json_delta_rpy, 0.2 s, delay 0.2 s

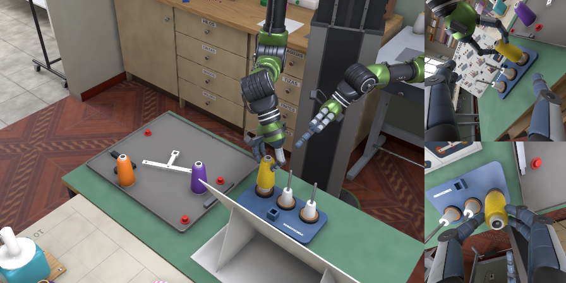R 492 -121 961, -3 -1 -100, -57 -82 3, 31, tips 0 -24 144, 12 24 146, -12 25 146. L 376 -33 998, 87 -41 -28, -42 -30 -86, 126, tips 0 75 145, 12 -74 147, -12 -74 147. Base. Camera 1405 45 1787, -73 -27 -63, -35 94 0

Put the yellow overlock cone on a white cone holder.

{"right": {"grip": 0.13}}
